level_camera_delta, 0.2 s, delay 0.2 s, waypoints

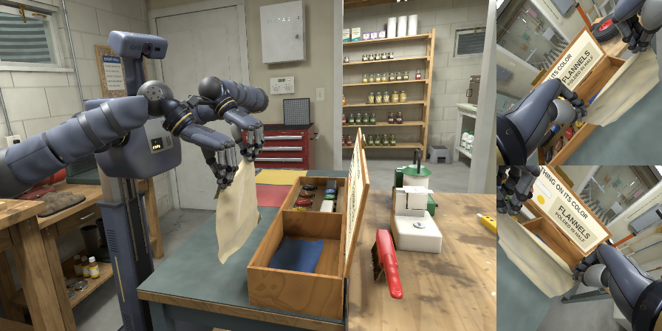R -66 194 645, 10 99 -4, 99 -10 -12, 0, tips 15 44 125, 21 54 127, 2 49 126, -13 47 121, -27 49 109. L -9 184 825, 10 99 -3, -81 10 57, 0, tips 16 -40 126, 22 -51 126, 8 -50 127, -13 -47 122, -28 -49 109. Base. Camera 432, -2 25 97, 100 7 0

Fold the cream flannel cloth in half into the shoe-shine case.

R500502500499500498500t504536481i498476489m503490495r500501500l500500500 L500501500499500498500t504461480i496523489m496513493r500500500l500499500 B500500501
